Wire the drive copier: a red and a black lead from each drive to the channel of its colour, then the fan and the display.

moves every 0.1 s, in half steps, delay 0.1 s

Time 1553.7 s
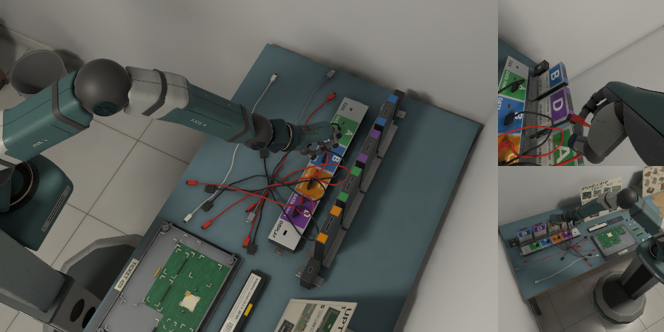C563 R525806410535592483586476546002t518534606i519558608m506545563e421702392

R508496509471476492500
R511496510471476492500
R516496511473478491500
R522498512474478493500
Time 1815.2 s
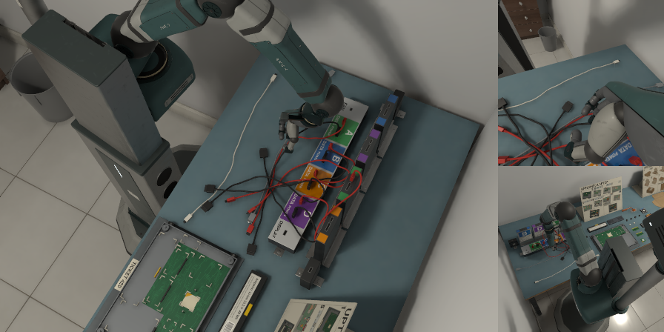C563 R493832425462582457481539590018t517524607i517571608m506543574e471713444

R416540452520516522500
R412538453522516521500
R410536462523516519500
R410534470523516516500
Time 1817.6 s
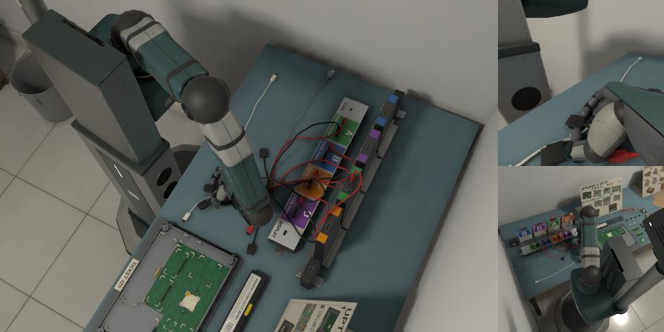C563 R446858411432573506510501599014t518524606i518563608m506543574e460741408

Rt499504500i500497499m500500499
Rt500508498i501494496m500500497
Rt500512496i502490494
Rt499512495i502489494m500500497
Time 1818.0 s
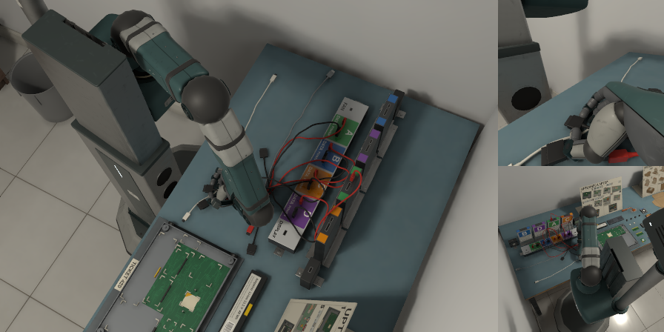C563 R446858411432573506510501599010t519527606i518561608m506543573e460741408

Rt499512496i502488494m500500497
Rm500500497
R500504500i502487494m500500497
Rt499512495m500500497
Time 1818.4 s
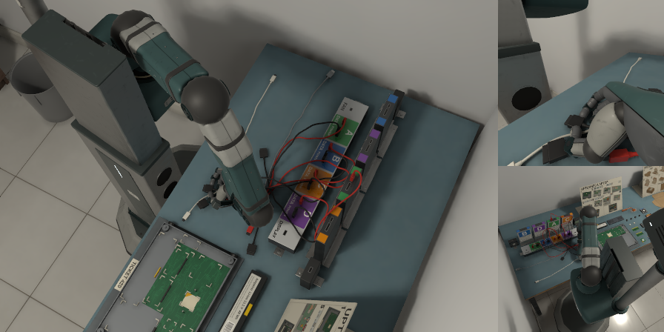C563 R446858411432573507510501599009t519528607i518562608m506543569e460741408

hold
Rm500500497
hold
Ri503486493m500500497
hold
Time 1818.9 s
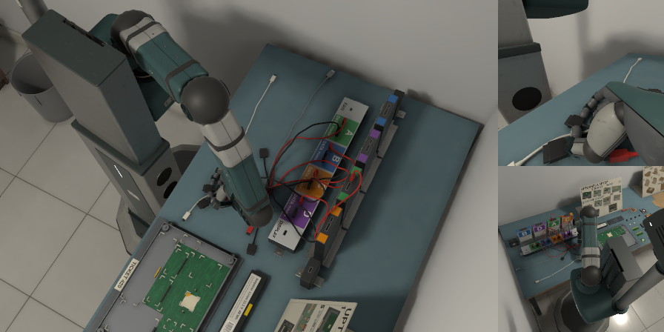C563 R446858411432573507510500599009t519529607i518562609m506544565e460741408

hold
Rm500501499
hold
R500494503
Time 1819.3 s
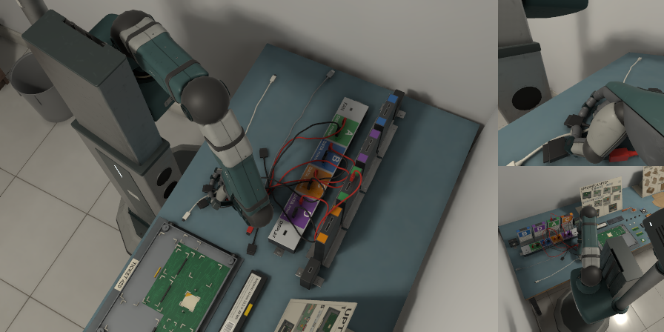C563 R446858411432573507510501599009t519529607i519562609m506544563e460741408

R501476501
R506452500500498500500
R507430498t500508496i501488494
R507412498t500505498i500491496m500501499
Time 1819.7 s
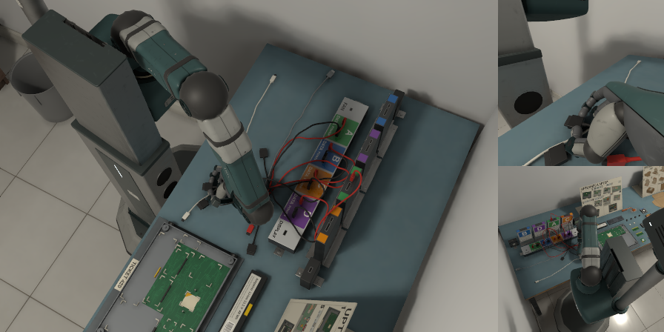C563 R447851411432573506509501600009t518529607i519562609m506544563e459733411

R507400498499500501500t500506497
R510398501492502503500t500507497i501489495
R514406505480508506500t500508496i501488494
R517422508471514508500t500509495i502487493m500500501
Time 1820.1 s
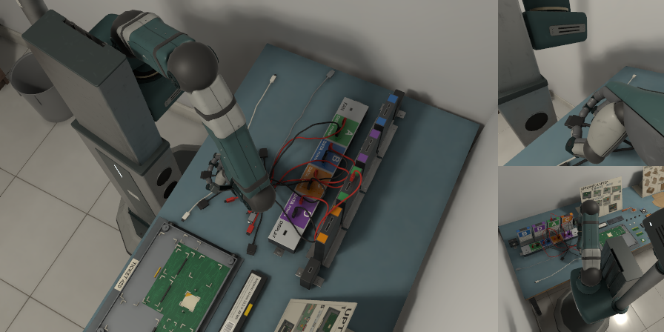C563 R449830411431572503510506599009t518529607i518562610m506545562e454716419

R517442508469516507500t500511495i502486492
R517458505468518505500t500512494i503485491
R519466507468520505500
R520472508468520502500t500508496i502488494
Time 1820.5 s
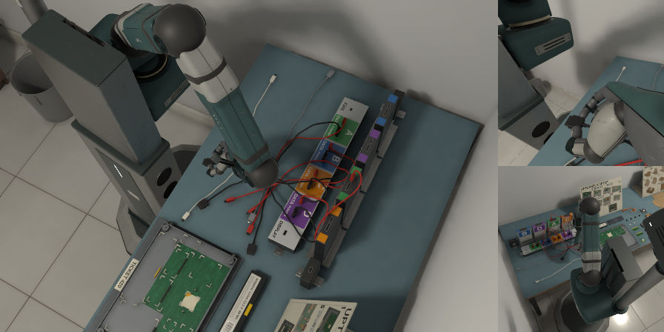C563 R453818412428569495521530593009t518529607i517562610m506545563e450705429

R521478506469520501500t500505497i502491495m500500499
R526484505470522499500
R531490505470522499500
R538494503470522497500
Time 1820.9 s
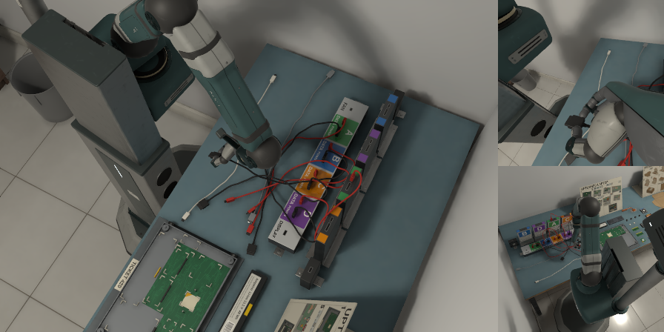C563 R458814413426566490534550579009t518529607i518562610m506545562e448699436

R544498500472524495500
R548504499472524495500
R555508497471526492500
R562510498473526491500t499506497i501490495m500500501
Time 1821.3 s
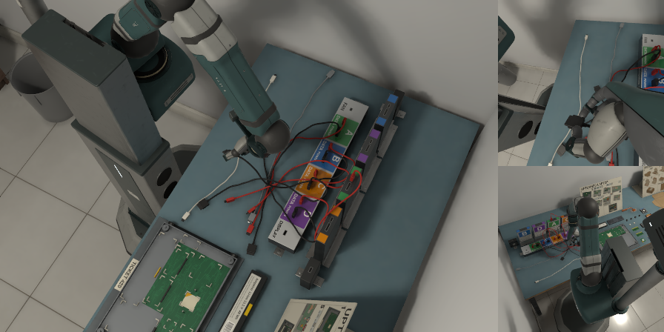C563 R468814414426566489548564559009t518529607i518563610m506545562e449698440

R565512501474526489500i502490495
R567512502476526488500i502489494
R567510502478528485500t500508496i503488494
R569508505478528485500t500509496i502487493
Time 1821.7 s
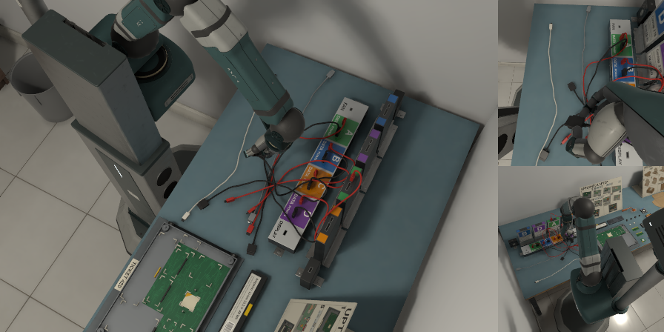C563 R483816414429569491563569536009t517529607i518562610m506545563e453698443

R572506508481528482500t500510495i502486492
R575506510482528481500t500512494i502485491
R575504513484530479500
R575500516487530479500
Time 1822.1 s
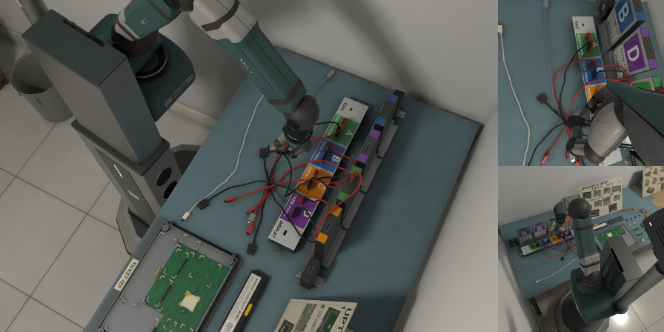C563 R499818417436577495576564511009t517529607i518562609m506545563e456699447

R576498519488528478500
R578496522489528476500
R580494526492528476500
R580492529495528476500
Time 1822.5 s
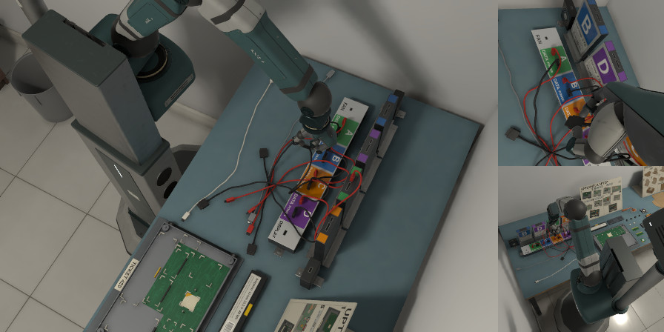C563 R516818421449586501586551489009t517529607i518562610m506545563e459699450

R580490532498528473500
R579488536499528472500
R579484539502528472500
R579482539503526473500
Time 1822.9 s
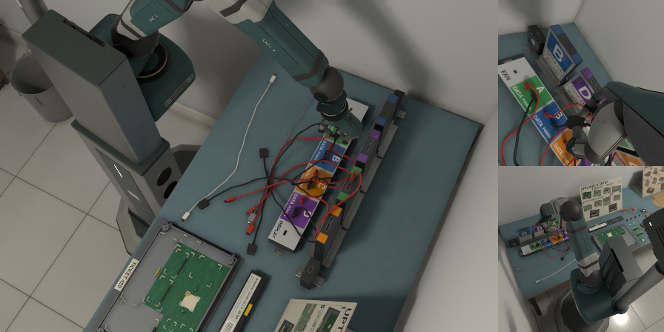C563 R534816428468594509589534470009t517529607i518562610m506545563e461700454

R579480541506526473500
R579480541508526471500
R581482543509524470500
R582486541510524471500
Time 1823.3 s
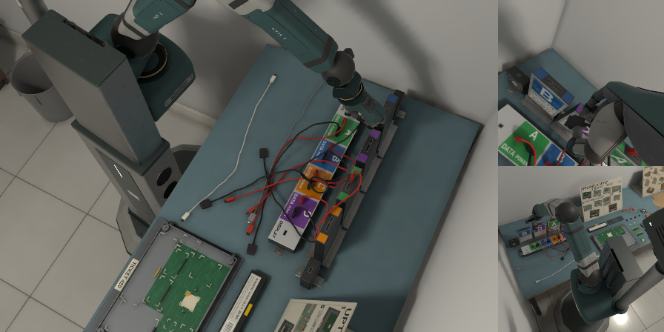C563 R552812437489598518587518454009t517529607i518562610m506545563e464701458

R586488540513522471500
R589492540515522473500
R589496540516522471500
R589500537519520471500
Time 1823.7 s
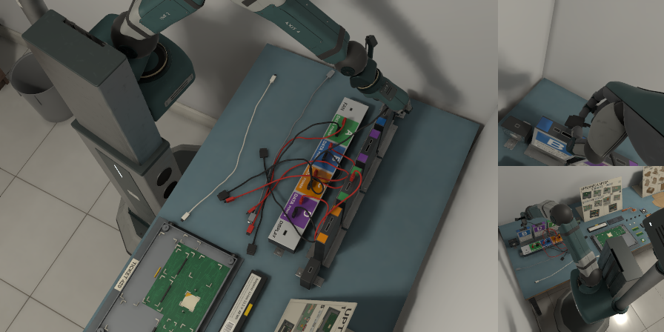C563 R571809445513595528581506441009t517529607i518562610m506545563e471707461

R589504537519518471500
R587508536520518473500
R585510538522516471500
R579510541523516472500
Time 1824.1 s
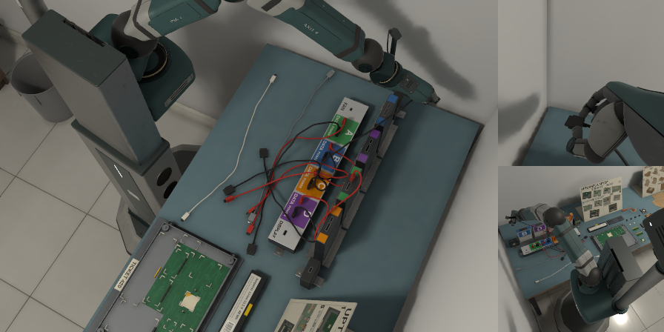C563 R591810453536585538572500431009t517529607i518562610m506545563e480717463

R575508543525514474500
R555506532519510480500
R526504516
Rt500510495i502486492
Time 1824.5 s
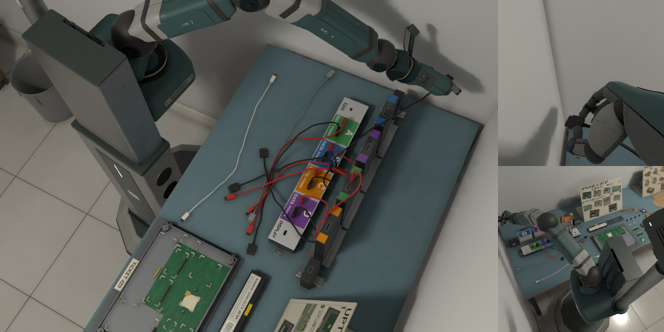C563 R605811461552572546566500425009t517529607i518563610m506545563e485725466

R499498499500500497500t500506497i502489495m500500499
Rt499505497i502490495
hold
R500500500
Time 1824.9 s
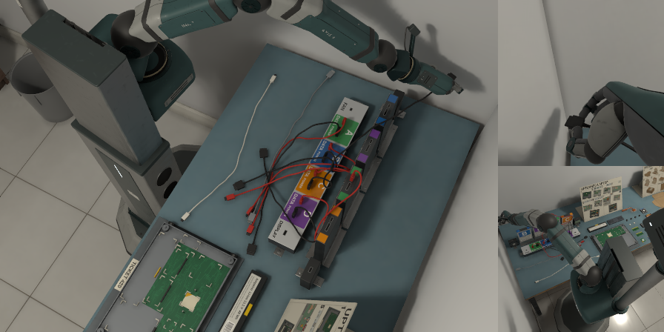C563 R605811461553571546566499425009t517529607i518563610m506545562e485725465

hold
B497500501
B490500504
B479500508
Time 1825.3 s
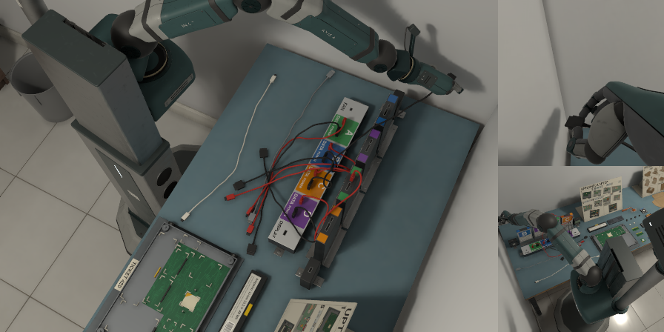C563 R605811461553572546566499425009t516529607i518563610m506545562e484725464

B467500512
B456499516
B448499519
B441499520
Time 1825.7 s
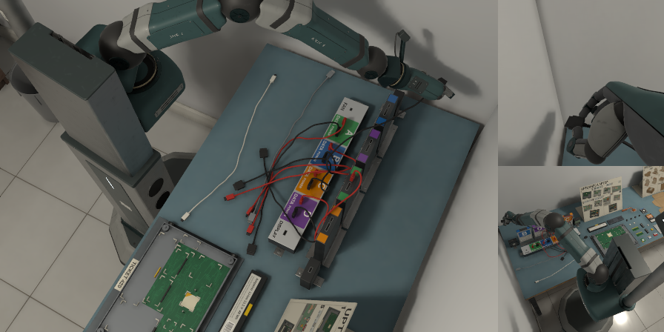C563 R596811457551572548569499427009t516529607i518563610m506545562e474725454

R500500500 B436499521
B434499524
R499500501 B433498524
B434498523
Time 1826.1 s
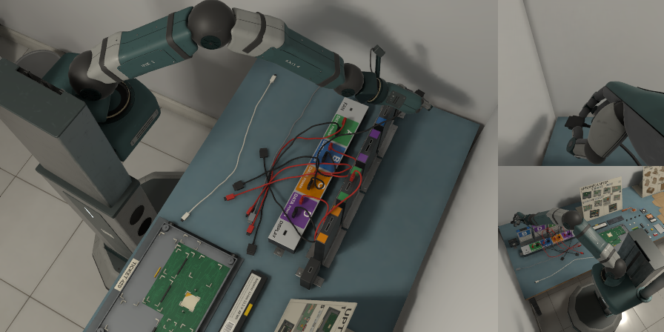C563 R580811447548571551573499432009t517529607i518563610m506545562e458725436

B438499521
B444499518
R503500500 B452499517
B460499514
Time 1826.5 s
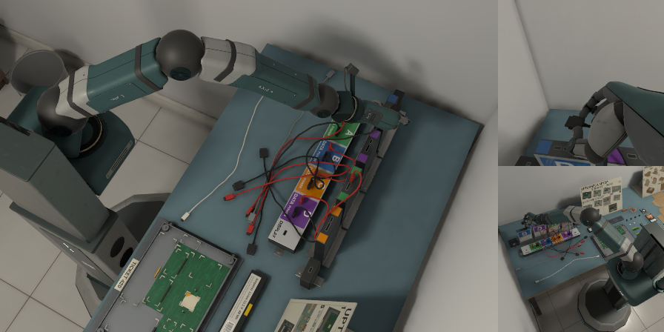C563 R565811438545571554578499437009t517529607i518563610m506545562e445725420

B470500510
R500502500 B482500505
hold
hold
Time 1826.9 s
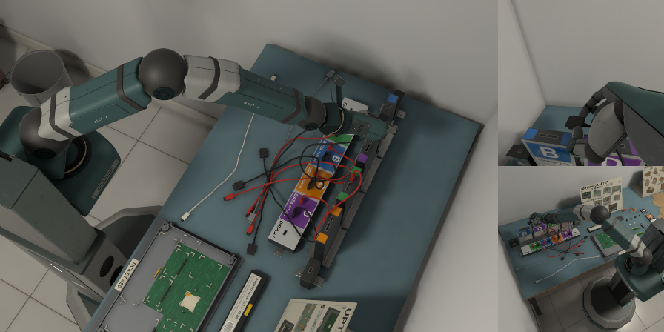C563 R559811432543571555579499439009t517529607i518563610m506545562e441725413

hold
hold
hold
hold
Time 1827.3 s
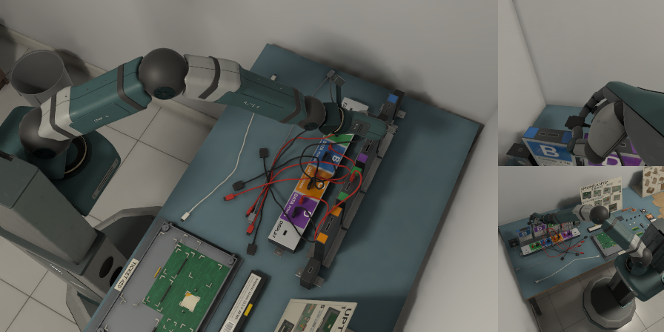C563 R560811433543571555579499439009t517529607i518563610m506545562e441725414

R500514503
R498528504
R498532504
R500528503
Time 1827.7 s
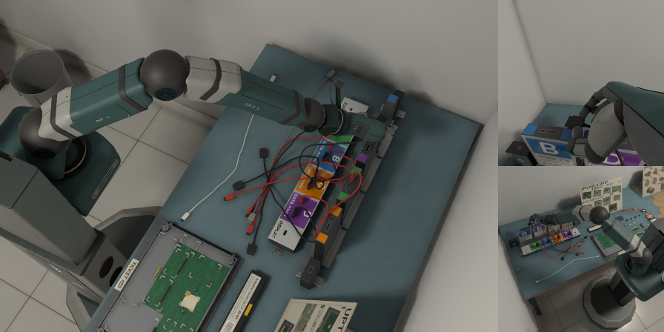C563 R560815434543571555579499439009t517529607i518563610m506545562e442728414

R498518501
hold
hold
hold
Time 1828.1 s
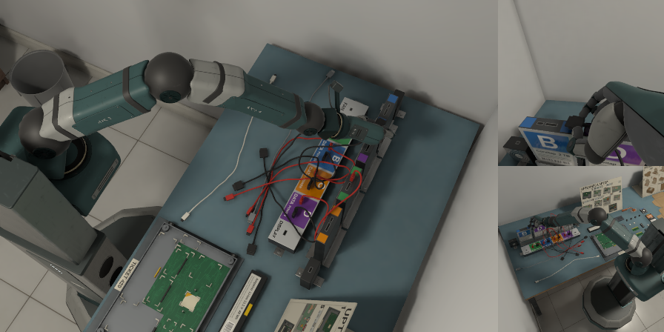C563 R559818434543571555579499439009t517529607i518563610m506545562e443729414

R502508499498498504500t500503498i502491495m500500501
R502514499496498505500t500502498i501492496m500499502
R500512500495498503500t500502499i501493497m500499503
R500504500495496503500t500501499m500499503
R500504500495496503500m500499503
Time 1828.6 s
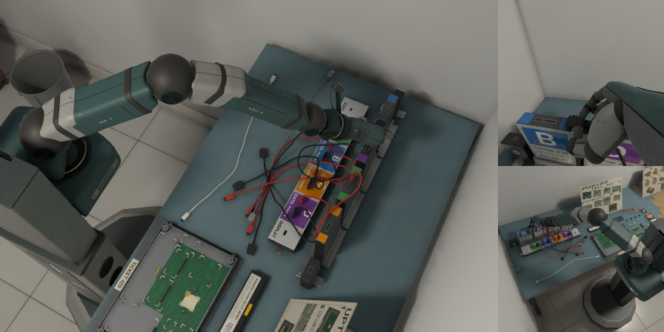C563 R559820434540574554580500440009t517529607i518562610m506544564e444730414

R501506502495496503500
R501508502
R500512503
R500514503i501494498m500500501
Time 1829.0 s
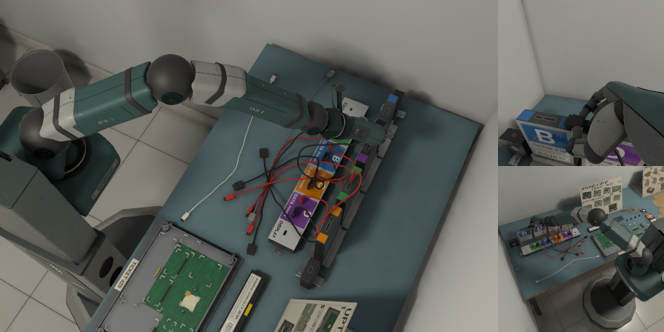C563 R560821434538576553581500442009t518529607i518562609m506544567e444731414

R500516503m500500502
Ri501495498
Rt499502499i500495498
Rm500500501
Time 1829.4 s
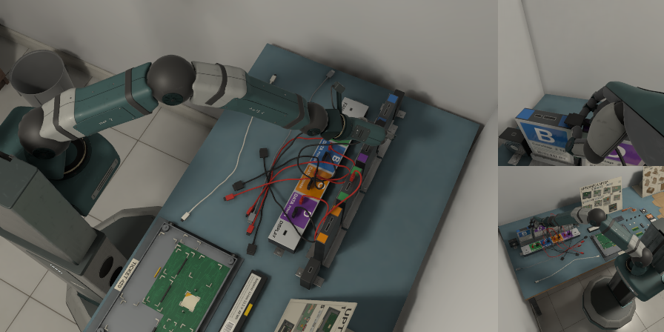C563 R560821434538576553581499442009t518529607i518562609m506543568e444731414

hold
Rm500500501
hold
Ri501494498m500500502
R501508502t500505498i502492497m500500501
R501506502t500508497i502489495m500501498
R500504503i502488495m500500497
R500502503t500509496m500500497
Rm500500497
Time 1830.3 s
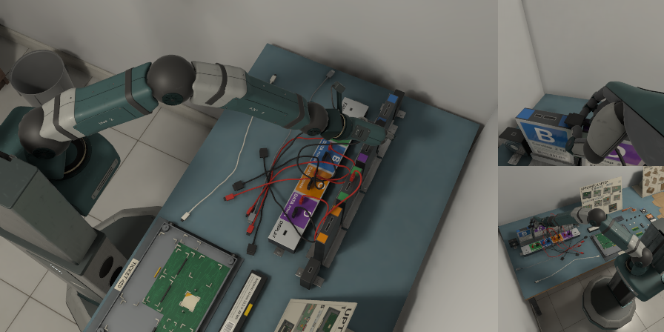C563 R559821434538576553581500442008t518529607i518562609m506544567e444731414

hold
hold
Rm500501498
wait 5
R500486503
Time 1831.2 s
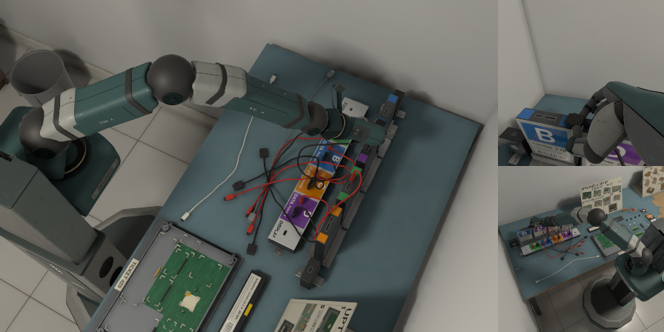C563 R559821434538576553581500442009t518530607i518562609m506545563e444731414

R495466503
R487450507494494499500t500507497i502489495
R477450509486488498500t500504498i502492496
R475458510480482497500i501493497
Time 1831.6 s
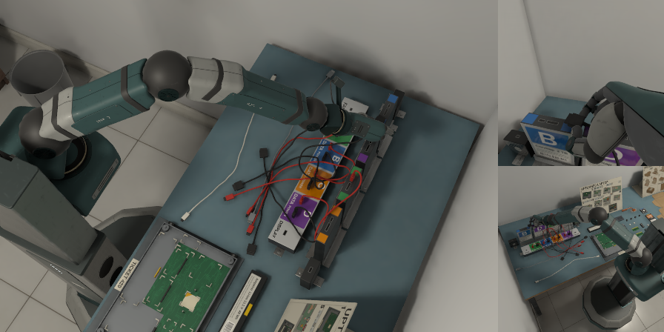C563 R558814435537578551583498444009t518529607i518562609m506545563e440724415

R474472509475480496500
R475480506472476495500
R476482505470476497500
R476484505470476497500
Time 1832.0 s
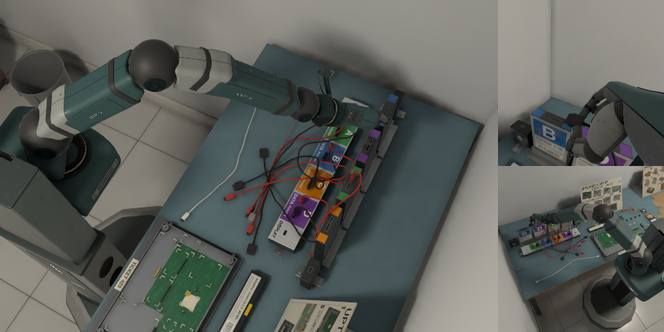C563 R552808435532585541590486459009t518529607i518562609m506545563e436717415

R476484505470478497500
R477484502472478495500
R477484502472478495500
R476484500470478497500
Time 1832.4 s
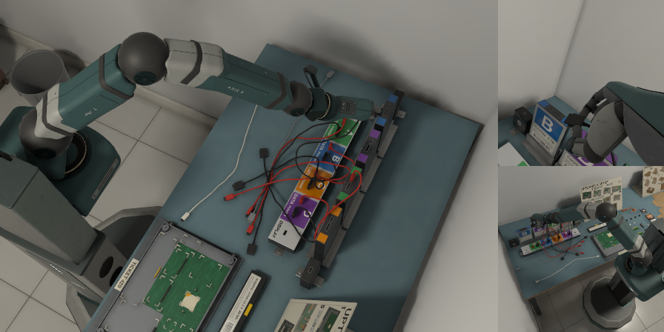C563 R547805435529592527595476479009t518529607i518562609m506545563e433712415

R476484500470476497500
R476486500470478497500
R477486499472478495500
R480488500472478495500
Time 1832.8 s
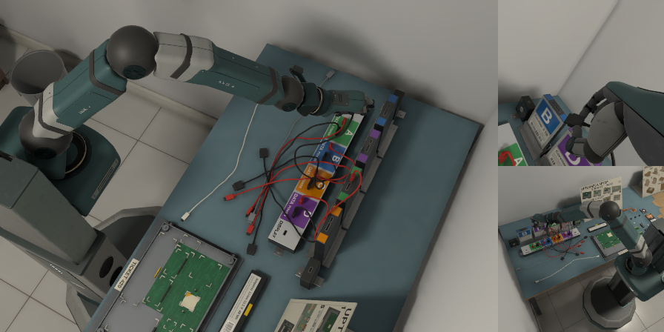C563 R542802434529595512596471501009t518529607i518562609m506545563e428708415

R487488502472478495500
R495492503470476497500
R502496503470476497500
R509500506471478494500
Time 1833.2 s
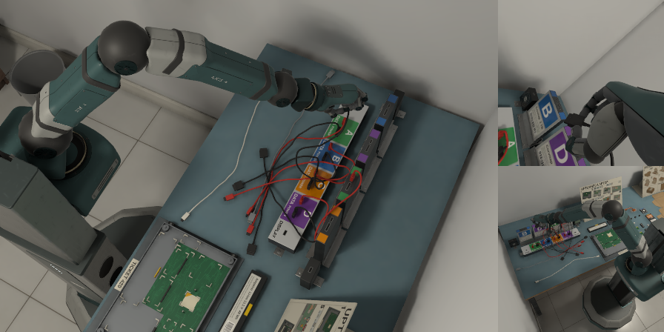C563 R540800434531595496592470524009t518529607i518562609m506545563e427706416

R517502507473478493500
R524504510471478494500
R530508511472478495500
R533510511471478494500
